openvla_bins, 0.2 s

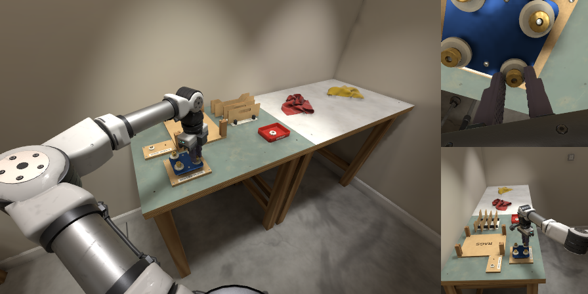R -90 36 650, 0 77 63, 49 -55 67, 23. Base. Camera 510, 0 -78 -63

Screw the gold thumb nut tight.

128 128 128 128 66 77 0 128 128 128
